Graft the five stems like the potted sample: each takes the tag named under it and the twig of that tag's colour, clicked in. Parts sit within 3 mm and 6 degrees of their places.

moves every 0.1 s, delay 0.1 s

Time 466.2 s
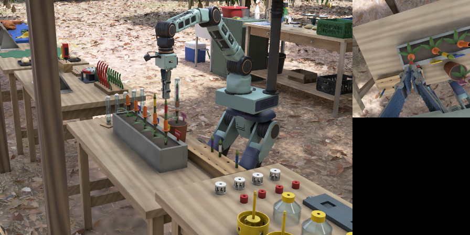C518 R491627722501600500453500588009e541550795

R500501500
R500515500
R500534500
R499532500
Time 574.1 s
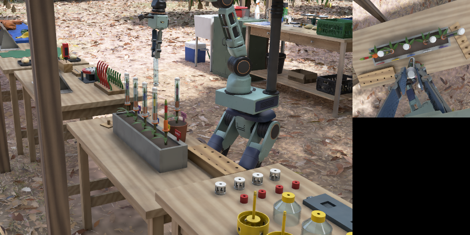C518 R478592780494600496453500588025e559531826

R511483451
R511485450
R511486449
R511488449
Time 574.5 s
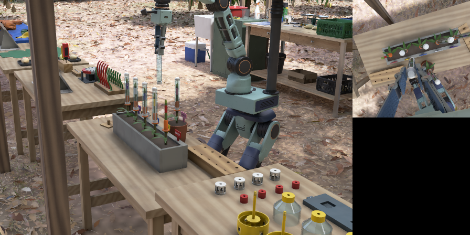C518 R483584758494600497453500588025e551535817

R512492448
R511497449
R510506452
R509516458
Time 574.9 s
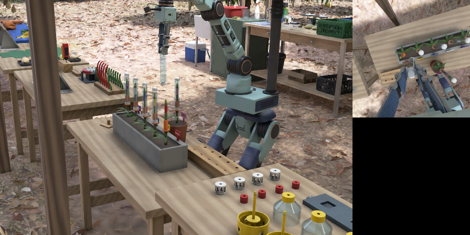C518 R488580735494600497453500588025e544545800

R506522472
R503524485
R500514496
hold
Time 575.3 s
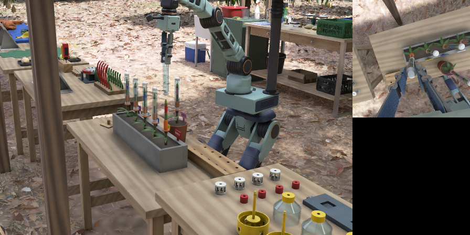C518 R491589722494600497453500588025e543551791

R500500500
hold
hold
hold
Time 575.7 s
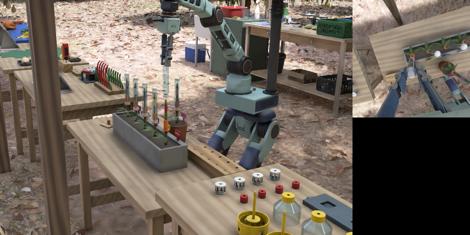C518 R491590722494600496453501588025e544550792

R499502500
R499506500
R499513500
R500520500
R500531500
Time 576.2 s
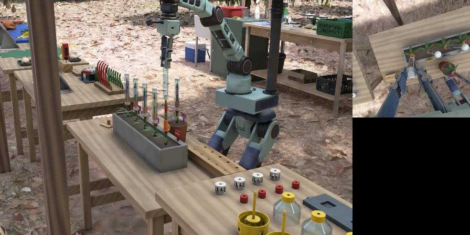C518 R491593722494600496453501588025e544549794

R500540500
R500545501
R501546501
R501542500
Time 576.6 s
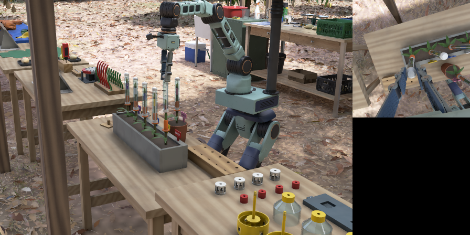C518 R491610722494600496453500588025e545546797

R500538500
R500528500
R500518500e495502502
R500508500
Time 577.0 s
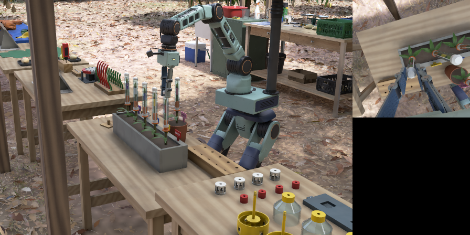C518 R491626722494600496453500588025e544546798

hold
hold
R501500500500500500535
hold
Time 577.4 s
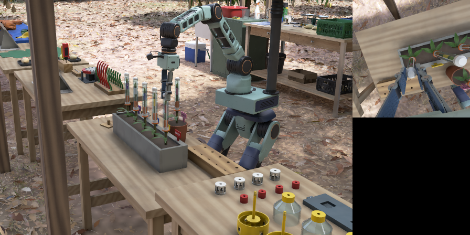C518 R491628722494600496453501588025e543547798

hold
hold
hold
hold
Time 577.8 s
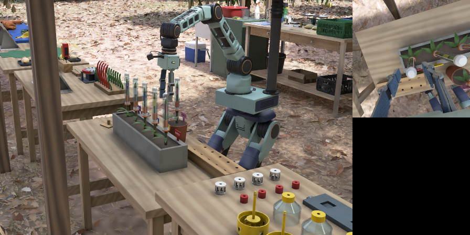C518 R491628722494600496453501588060e543547798

R499499500
R499493500
R500486500
R500480500
R502476502
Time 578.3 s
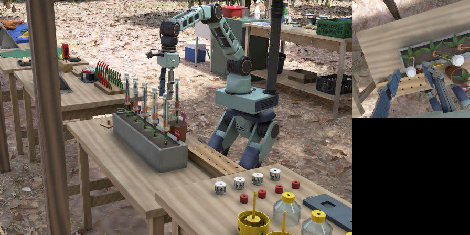C518 R491625722494600496453501588060e543546798

R508472509
R516471519
R524474530
R530481536
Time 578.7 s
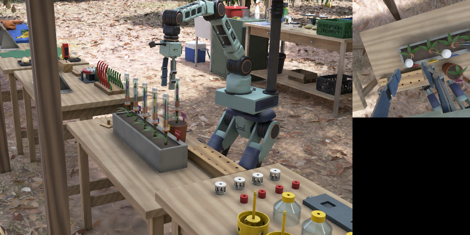C518 R495614726494600496453501588060e548542803

R531488537
R528494534
R517498521
hold
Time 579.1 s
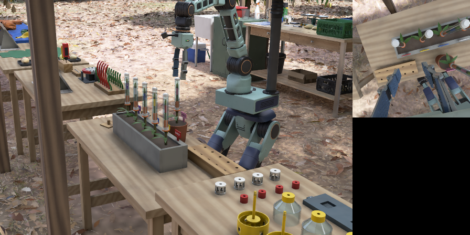C518 R507608742493600495453501588060e563531817

R500501499
hold
hold
hold
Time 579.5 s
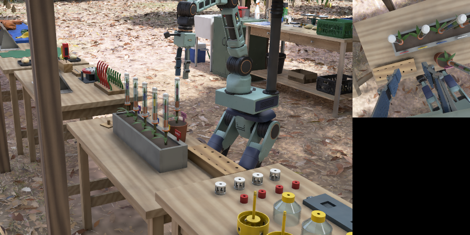C518 R509608743494600496453501588060e564531818

hold
hold
hold
hold
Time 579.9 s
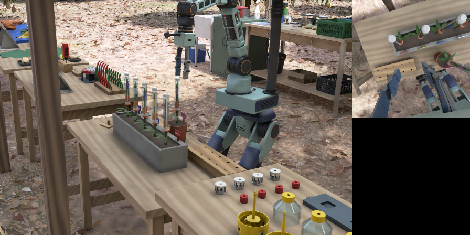C518 R509608743494600496453501588060e564531818

hold
hold
hold
hold
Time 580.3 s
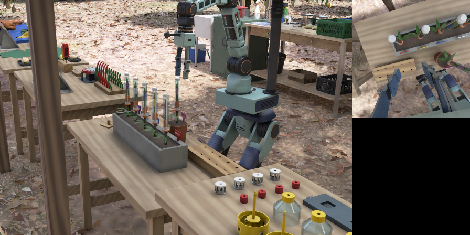C518 R509608743494600496453501588060e564531818

done
